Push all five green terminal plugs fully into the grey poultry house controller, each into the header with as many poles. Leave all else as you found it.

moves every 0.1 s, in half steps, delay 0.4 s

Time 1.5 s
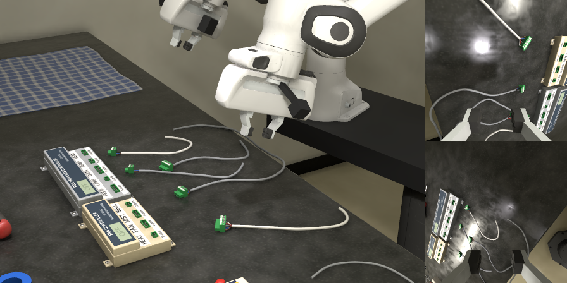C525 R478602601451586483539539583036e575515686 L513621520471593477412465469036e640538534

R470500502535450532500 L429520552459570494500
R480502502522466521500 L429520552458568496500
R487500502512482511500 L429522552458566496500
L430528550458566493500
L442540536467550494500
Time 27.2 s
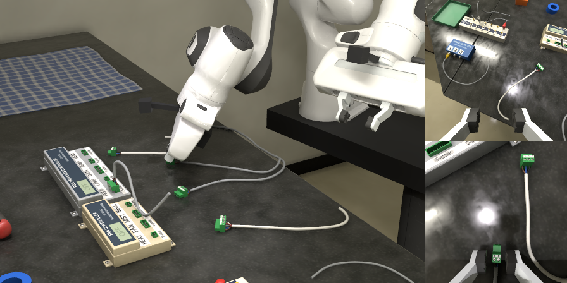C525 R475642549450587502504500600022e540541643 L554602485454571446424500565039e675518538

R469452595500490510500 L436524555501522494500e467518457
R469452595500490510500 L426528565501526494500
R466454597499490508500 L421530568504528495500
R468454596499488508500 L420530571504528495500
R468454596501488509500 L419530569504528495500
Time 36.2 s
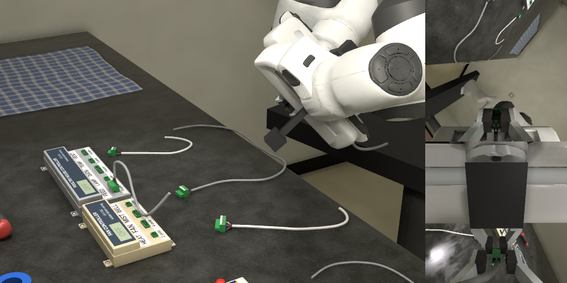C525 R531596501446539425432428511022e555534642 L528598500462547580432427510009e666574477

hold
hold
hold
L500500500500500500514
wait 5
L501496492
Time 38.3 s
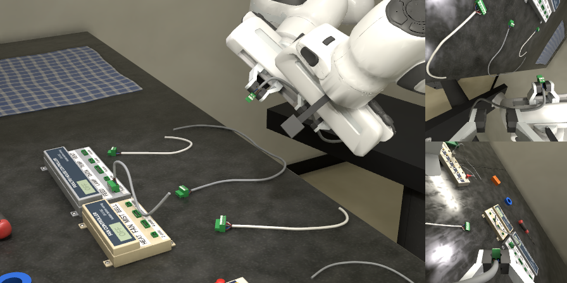C525 R510599511440544433425440529009e551532647 L537600485468578553439440552023e671561480

R409556537487540468500 L526518474443514506500
R409554537485540469500 L527516476443516506500
R408556536485540469500 L524514478452512505500
R407558534485538469500 L515510487468508503500
R416552523488532472500 L509506491481504501500
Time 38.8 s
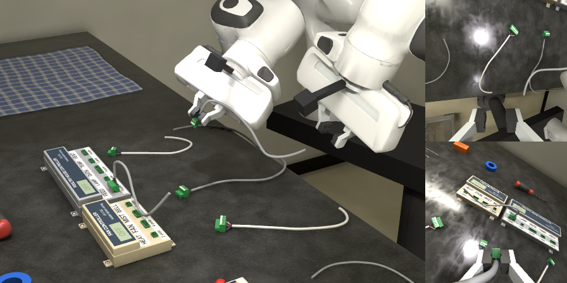C525 R485615522433557452429472565009e540539646 L544605478468594508452476584023e679547487

R424546507492522481500 L504502495
R435538492496512491500
R442534480498506497500
R452526477
R467516481
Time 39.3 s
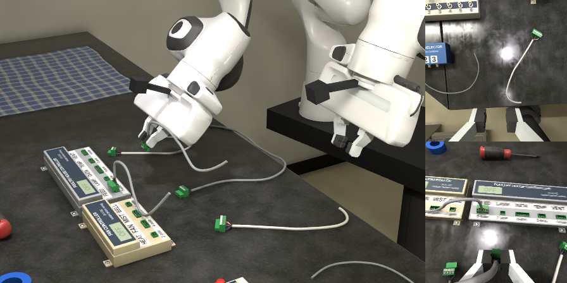C525 R460630529437570466451498587009e528551644 L548607474466593484458500591023e682539493

R484506487
R497502492
hold
hold
hold
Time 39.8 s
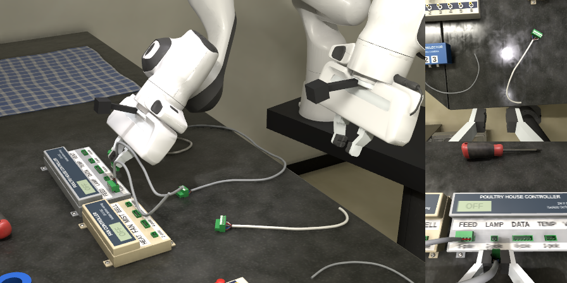C525 R449636524438571467453500588009e523563640 L548607474466593485458500591023e682539493

hold
hold
R492500496
R485502493
R481504491
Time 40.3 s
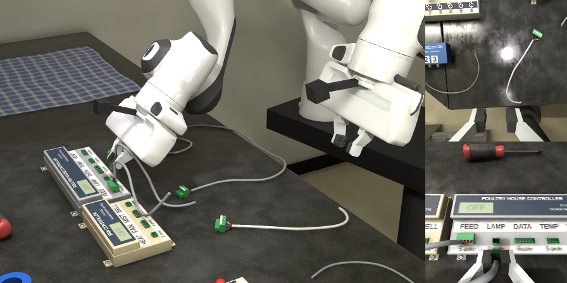C525 R449636524438571467453500588009e523563640 L548607474466593485458500591023e682539493

R480502489
R487504492
R495510496
R500512500
R500512500
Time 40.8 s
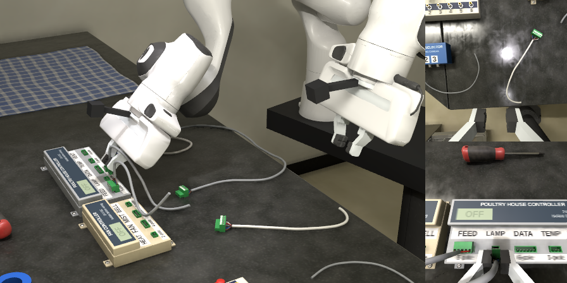C525 R445637522438571467453500588009e522568638 L548607474466593485458500591023e682539493

R498510501
R500512500
R500512500
hold
hold
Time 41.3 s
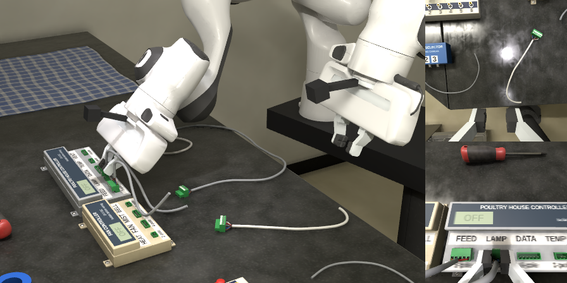C525 R444639522438571467453500588009e522569637 L548607474466593485458500591023e682539493

R500512500
R500516500
R500520500
R501522502
R501524502
R501524502
hold
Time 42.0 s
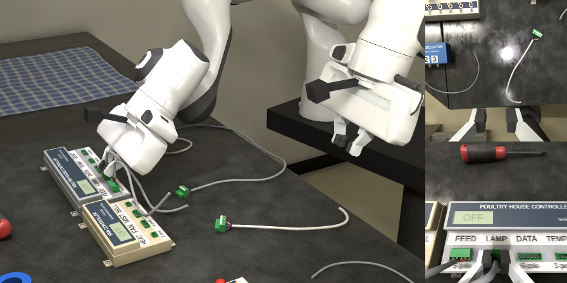C525 R444639522437570467453500588009e522570637 L548607474466593485458500591023e682539493

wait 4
R501508502
R502500499
hold
R502498499500500500510
R502498499500500500509
hold
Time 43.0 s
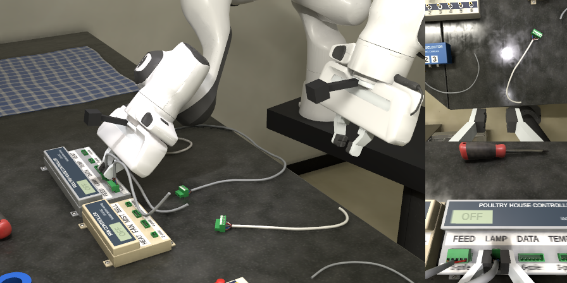C525 R444641522437571467453500588009e522570637 L548607474466593485458500591023e682539493

hold
hold
hold
R500500503
R505494504e495492511
R513484508
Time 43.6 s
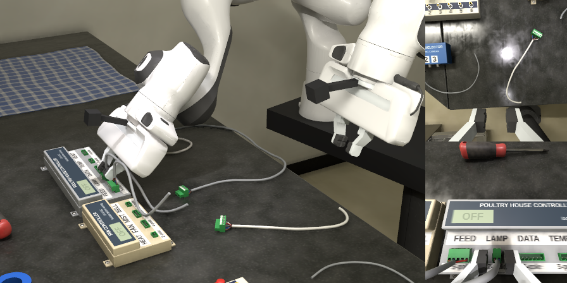C525 R445640521438571467453500588018e522570637 L548607474466593485458500591023e682539493

R526470516
R542460522 L498502501500502500518
R557450533 L483508504498506501500
R566444544500500497523 L465518510498512504500
R570440554 L441532517500520507500
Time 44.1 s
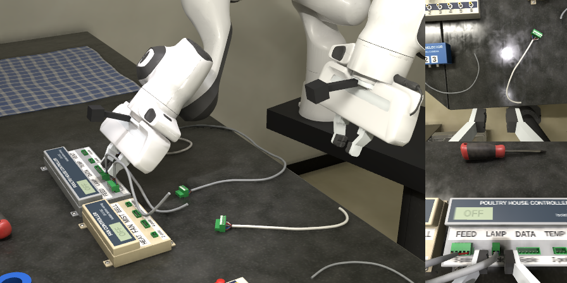C525 R448637523437571467453500588018e522565640 L548607474466593485458500591023e682539493

R567444560502498499500 L420542522499526508500
R565448564 L408548526497530510500
R564448567 L408548529498530511500
R563446565 L409548527498530511500
R563448565502498499500 L411548526496530512500e431580492
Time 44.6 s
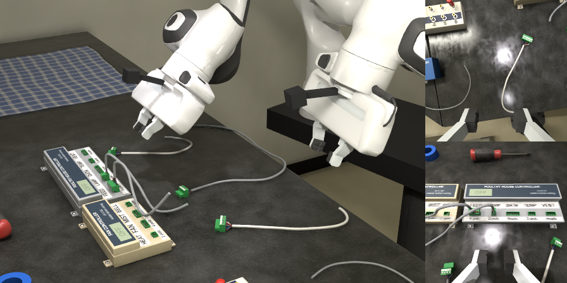C525 R465622536437570466452500588020e533541651 L536614477460591490472499596041e672547488

R563448568 L417550524498526511500
R559450563 L429556518499520508500
R546464548 L450556513497514507500
R529478531 L469554507499506506500
R513490515 L483542500
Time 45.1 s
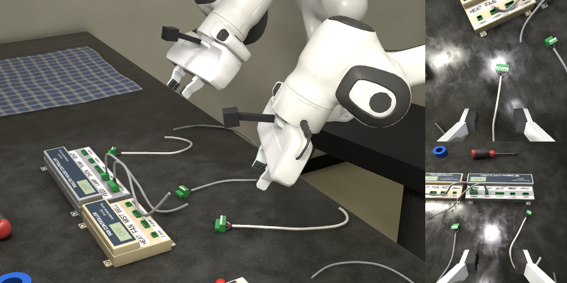C525 R483607555438570464451500587041e554522665 L511627484451587501501499600041e652568486

R503496505502500499500 L492528503
L497512500498500501500
hold
hold
hold
